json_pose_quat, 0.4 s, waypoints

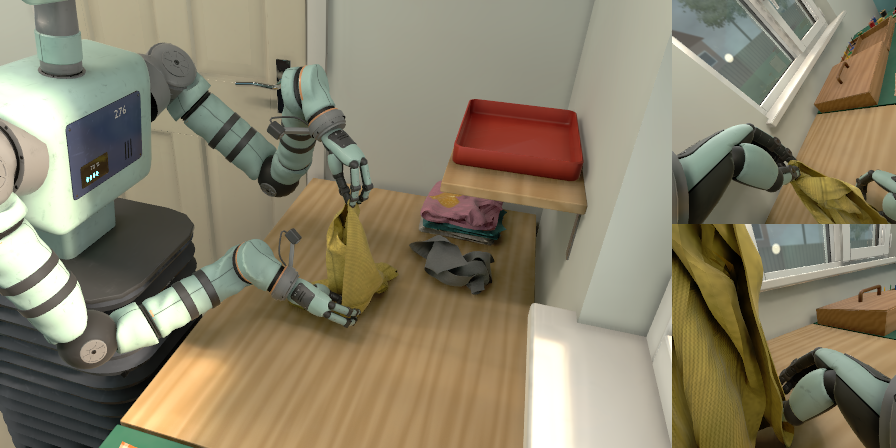R 523 59 55, 62 58 -53, 68 -73 0, 20, tips 13 23 105, 18 55 105, 4 55 105. L 511 80 271, 18 -10 -98, -86 47 -21, 0, tips 16 -35 104, 20 -47 105, 4 -46 105. Base. Camera 726 -720 723, -25 82 -52, 95 30 2
{"right": {"position": [0.523, 0.059, 0.055], "rotation": [0.179, -0.814, -0.321, -0.451], "gripper": 0.020, "thumb": [0.013, 0.023, 0.105], "index": [0.018, 0.055, 0.105], "middle": [0.004, 0.055, 0.105]}, "left": {"position": [0.511, 0.080, 0.271], "rotation": [0.053, -0.506, 0.856, -0.091], "gripper": 0.000, "thumb": [0.016, -0.035, 0.104], "index": [0.020, -0.047, 0.105], "middle": [0.004, -0.046, 0.105]}, "base": [0.000, 0.000, 0.000]}

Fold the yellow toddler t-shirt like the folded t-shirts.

{"right": {"position": [0.522, 0.062, 0.054], "gripper": 0.010, "thumb": [0.013, 0.028, 0.104], "index": [0.018, 0.051, 0.105], "middle": [0.004, 0.050, 0.105]}, "left": {"rotation": [0.053, -0.506, 0.856, -0.090], "thumb": [0.015, -0.053, 0.095], "index": [0.017, -0.032, 0.098], "middle": [0.004, -0.040, 0.102]}}
